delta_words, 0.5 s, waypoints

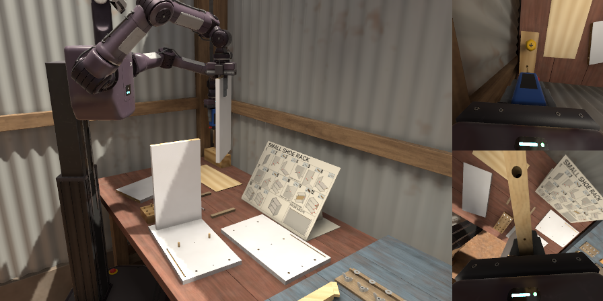R -16 199 1350, 0 100 0, 97 0 -25, 16. L -71 444 1966, 0 100 0, -82 0 -58, 42. Base. Camera 711, 0 31 95, 100 -1 0

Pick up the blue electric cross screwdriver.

R right 12 up 13 near 1 tipaway 1 tipright 1 close 16 L left 13 up 33 near 131 ccw 8 close 10 B500500500
